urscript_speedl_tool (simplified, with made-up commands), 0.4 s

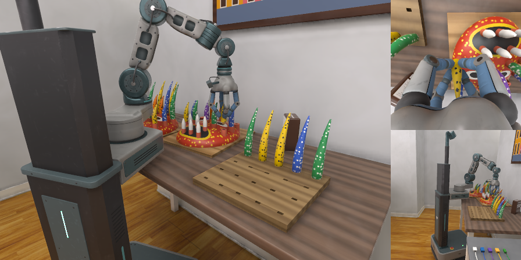R 112 250 954, 0 100 0, -7 0 100, 18, tips 0 -17 156, 20 0 156, 0 19 157, -17 0 156. Base. Camera 1203, -1 32 95, 100 3 0

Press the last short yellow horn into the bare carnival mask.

speedl(in_tool([-0.008, 0.056, 0.018, -0.03, 0.00, 0.00]), a=5)
rq_move(250)
set_thumb([0.000, 0.000, 0.000])
set_index([0.000, 0.000, 0.000])
set_middle([0.000, 0.000, 0.000])
set_ring([0.000, 0.000, 0.000])
set_base([0.000, 0.000, 0.000])
